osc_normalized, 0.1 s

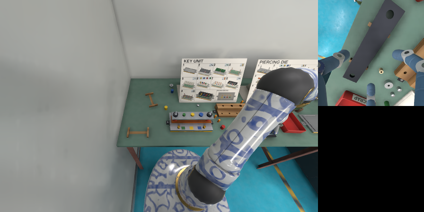R 342 -417 94, 0 0 -100, 100 0 0, 87, tips 0 -52 147, 45 26 146, -45 26 146. Base. Camera 15 151 688, 61 0 -79, 0 -100 0

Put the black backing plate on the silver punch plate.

[0.000, 0.005, -0.051, 0.000, 0.000, 0.000, -0.24, 0.000, 0.000, 0.000, 0.000, 0.000, 0.000, 0.000, 0.000, 0.000, 0.000, 0.000, 0.000]
